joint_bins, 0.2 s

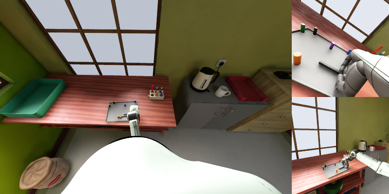R joints 5 -3 107 -6 -64 16, 568 -42 801, 6 6 -100, 94 -33 4, 1, tips 22 41 128, 25 68 130, 8 52 82, -13 48 73. Torso joints 676. Camera 101 -23 1650, 59 -19 -79, -30 -95 0

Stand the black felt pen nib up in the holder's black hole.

128 128 129 128 127 128 0 128 128 128 128 128 128 128 128 127 128 128 127 128
